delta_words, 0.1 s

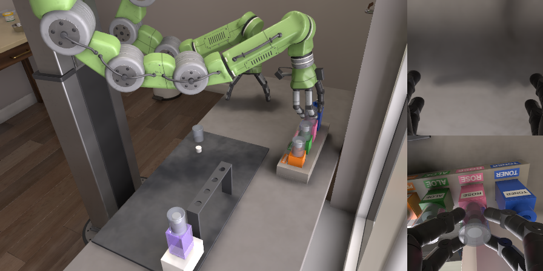R 284 569 862, 23 96 -13, 56 -2 83, 21, tips 19 -18 145, 18 18 145, -18 17 146, -18 -18 145. L 124 652 1114, -3 99 -17, 98 0 -18, 126, tips 18 74 147, 18 -74 147, -18 -74 147, -18 74 147. Base. Camera 1453, -4 59 80, 100 6 0

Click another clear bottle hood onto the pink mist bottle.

R right 1 open 13t499492500i500507501m500509501r500492500 L right 0 B500500500
